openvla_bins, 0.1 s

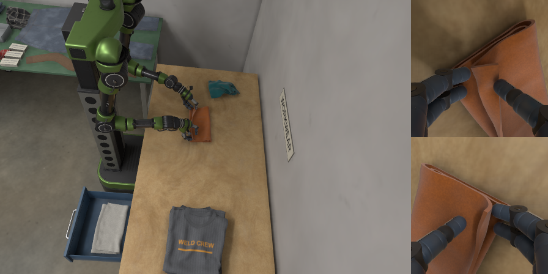R -81 -9 1939, 37 52 77, -80 59 -1, 29, tips 0 -24 146, 12 22 147, -12 23 146. L -85 -202 2069, 36 64 68, 79 17 -59, 27, tips 0 24 145, 12 -18 146, -12 -21 146. Base. Camera 2432, 10 -56 -82

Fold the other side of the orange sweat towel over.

127 128 127 128 128 128 93 128 129 128 128 127 128 128 127 128 127 127 127 128 128 128 93 128 128 128 128 128 128 128 129 128 128 128 128
